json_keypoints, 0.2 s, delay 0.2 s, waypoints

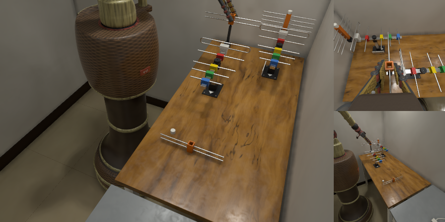R 322 448 315, 55 20 -81, 35 -93 1, 23. Base. Camera 1010 -637 851, -53 51 -68, 69 72 0
{"arm": {"points": [256.4, 423.6, 412.1, 314.8, 468.0, 314.7, 330.1, 427.8, 315.0]}, "base": [0.0, 0.0, 0.000]}

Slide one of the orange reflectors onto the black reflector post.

{"arm": {"points": [256.9, 422.4, 399.1, 316.2, 463.6, 301.8, 328.4, 432.4, 301.8]}, "base": [0.1, 0.6, 0.000]}
